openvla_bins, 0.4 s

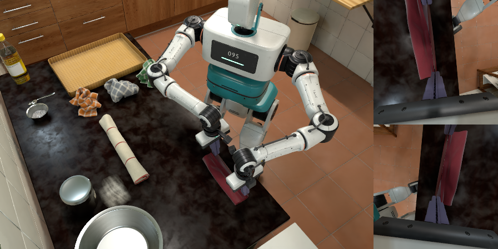R 122 113 1318, 15 55 82, -84 51 -19, 2. L 226 257 1212, 16 56 81, 84 -52 19, 2. Base. Camera 1897, 0 -64 -77

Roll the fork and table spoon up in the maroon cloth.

118 131 123 134 136 121 4 116 133 123 135 136 121 0 128 128 128
